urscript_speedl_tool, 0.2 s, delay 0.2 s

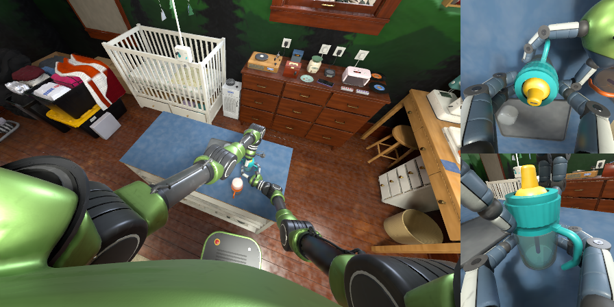R 121 896 478, -28 17 94, 96 0 28, 59, tips 0 -39 145, 12 37 146, -12 37 146. L 116 844 485, 3 100 8, -38 9 -92, 56, tips 0 37 144, 12 -37 147, -12 -36 146. Base. Camera 944, 0 84 54, 100 0 0

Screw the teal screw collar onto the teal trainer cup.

speedl(in_tool([0.000, 0.000, 0.000, 0.00, 0.00, 0.00]), a=5) # right
rq_move(166) # right
set_thumb([0.000, -0.004, 0.008]) # right
set_index([0.000, 0.002, -0.006]) # right
set_middle([0.000, 0.000, 0.000]) # right
speedl(in_tool([-0.001, -0.002, 0.004, 0.02, 0.01, -0.36]), a=5) # left
rq_move(124) # left
set_thumb([0.000, 0.021, 0.001]) # left
set_index([0.000, -0.019, 0.001]) # left
set_middle([0.000, -0.018, 0.001]) # left
set_base([0.000, 0.000, 0.00])
